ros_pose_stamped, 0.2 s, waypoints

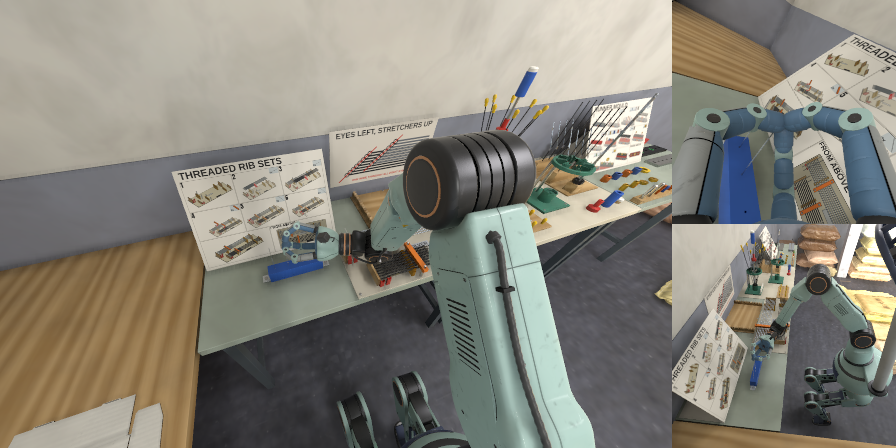R 495 200 131, 34 94 0, 94 -34 1, 0, tips 0 -7 133, 7 4 134, -6 3 134. Base. Head -18 45. Camera 86 185 586, 67 -22 -71, -31 -95 0
pose: {position: {x: 0.4954, y: 0.2001, z: 0.1306}, orientation: {x: -0.578, y: -0.410, z: -0.579, w: 0.403}}
gripper: {position: 0.0000}
thumb: {thumb_x: 0.0000, thumb_y: -0.0067, thumb_z: 0.1331}
index: {index_x: 0.0069, index_y: 0.0037, index_z: 0.1336}
middle: {middle_x: -0.0063, middle_y: 0.0033, middle_z: 0.1336}
base: {forward: 0.0000, left: 0.0000, turn_left: 0.000}
head: {pan: -0.314, tilt: 0.785}

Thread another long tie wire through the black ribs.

pose: {position: {x: 0.4953, y: 0.1999, z: 0.1592}, orientation: {x: -0.578, y: -0.411, z: -0.579, w: 0.403}}
thumb: {thumb_x: 0.0000, thumb_y: -0.0035, thumb_z: 0.1311}
index: {index_x: 0.0009, index_y: 0.0009, index_z: 0.1297}
middle: {middle_x: -0.0004, middle_y: 0.0006, middle_z: 0.1297}
base: {forward: -0.0003, left: -0.0006, turn_left: 0.001}
head: {pan: -0.313, tilt: 0.785}
